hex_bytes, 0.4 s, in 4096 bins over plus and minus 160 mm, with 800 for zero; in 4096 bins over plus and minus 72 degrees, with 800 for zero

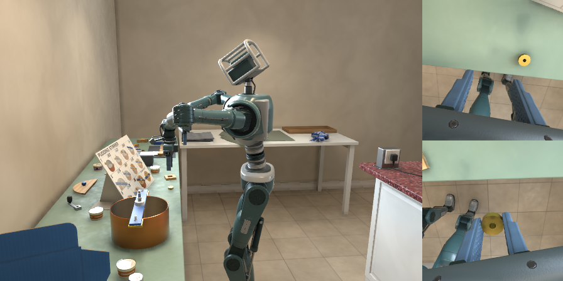R -167 483 2099, 0 100 -1, -30 1 95, 28. L -205 503 1647, 0 100 -2, 1 2 100, 53. Base. Camera 654, 0 22 98, 100 -1 0

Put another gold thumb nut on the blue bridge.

3E49F656F800800800FFF875B0CA717F780884883C800800800
